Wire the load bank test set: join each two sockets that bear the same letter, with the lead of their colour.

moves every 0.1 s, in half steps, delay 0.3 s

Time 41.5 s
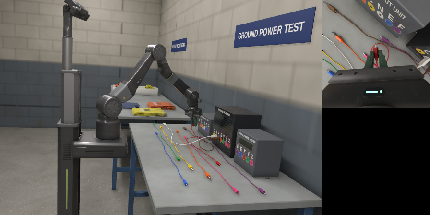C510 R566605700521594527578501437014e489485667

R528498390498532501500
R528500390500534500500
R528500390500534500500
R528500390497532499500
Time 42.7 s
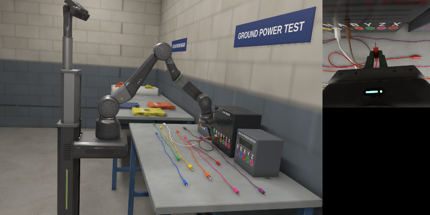C510 R584607635533594509523501403014e500486639

R534528493
R518516503
R505504503
hold
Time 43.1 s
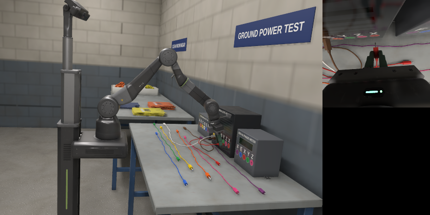C510 R594613627533594507519500402014e508494636

hold
hold
hold
R497498503
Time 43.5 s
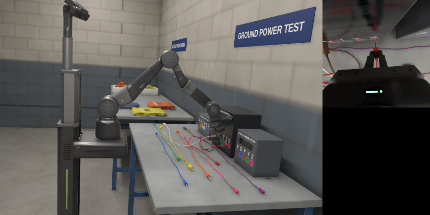C510 R595614627533594507519500402014e509495636

hold
hold
hold
R507496502500502500500
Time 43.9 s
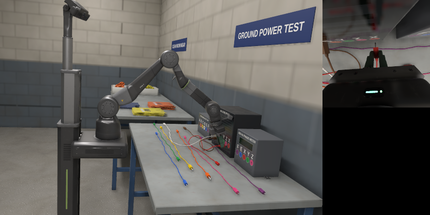C510 R594614628533594507519500402014e509495636

R514494506
R521496508
R525496507
R528496508
R530496507
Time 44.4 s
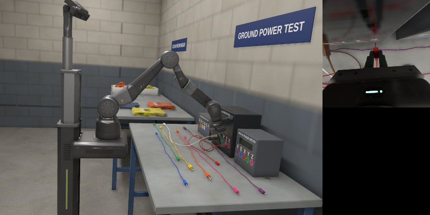C510 R597614629533594506519500402014e510496637

R525496507501500497500
R518496505
hold
hold
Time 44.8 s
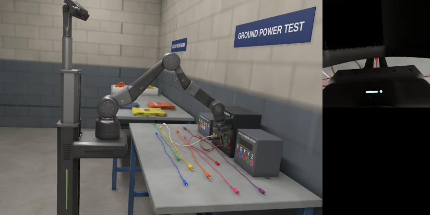C510 R600614629531595506519500402014e512499637

R507496502
R500496500
R496496501
R496496501501500497510
R496496501499500498509
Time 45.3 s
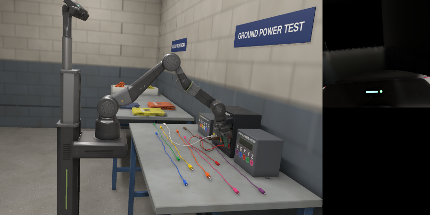C510 R600614629531595506518500402014e512498637

hold
hold
hold
hold
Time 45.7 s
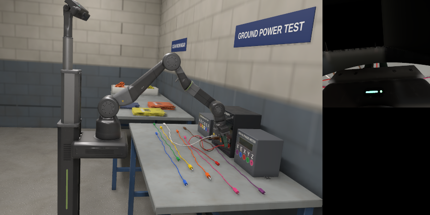C510 R600614629532594506518500402014e512498637

hold
hold
R489476497
R477454493502502499503
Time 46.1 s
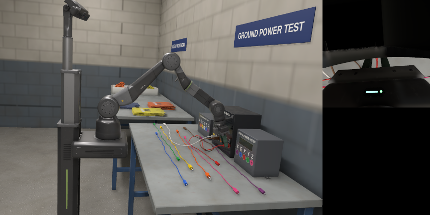C510 R600614629532594506518500402023e511497637

R456446481502512499500
R442456468500524500500
R448474456500532500500
R461490450500534500500
R470498445500536500500
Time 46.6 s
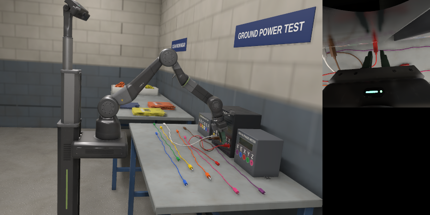C510 R593605626533594505512501401024e503488635

R472496444498538501500
R473498443498538501500
R474500445500536500500
R474500445500536500500
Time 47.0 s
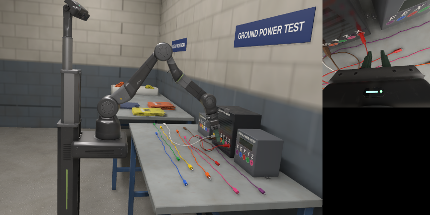C510 R585603615533594496486501401026e499484632

R473500443500536500500
R475500443500536500500
R476502445500536500500
R476502445498538501500
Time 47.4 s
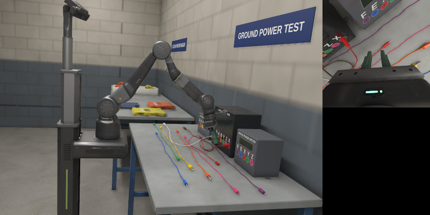C510 R580603603531594487459501409026e497483628

R476502445498538501500
R476502445499536498500
R474504445499536498500
R474506445500536500500
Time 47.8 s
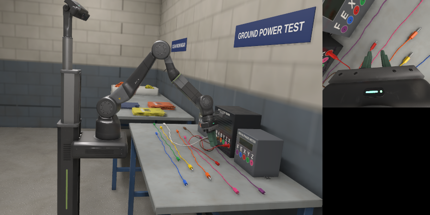C510 R575604591526594479436500423026e497484624

R476508445500536500500
R476510445498536501500
R477512447498536501500
R477516449500538500500
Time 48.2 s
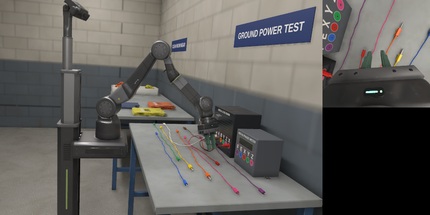C510 R569605579520594473417501444026e498485619

R479522448500536500500
R482536449498534501500
R484548450498530501500
R490550463500520500500
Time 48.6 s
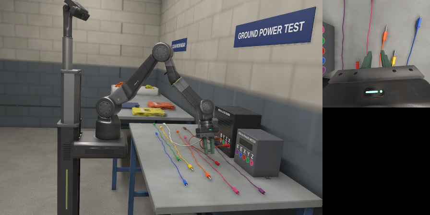C510 R565608567511594469405501469026e501488613

R495542478
R499524492499502498500
hold
hold
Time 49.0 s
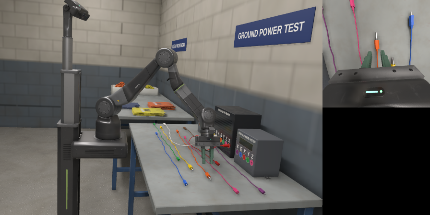C510 R562620557504594467401500487026e507496608

hold
hold
R497516497498500501500
R497532490
R498536488498502501500
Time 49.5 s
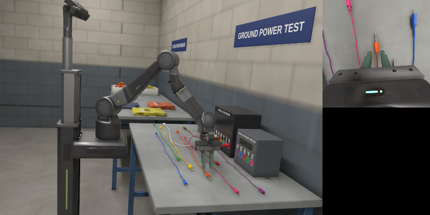C510 R562621557505594467401500487026e507496607

R499526490
R498514494500500500500
R497504499
hold
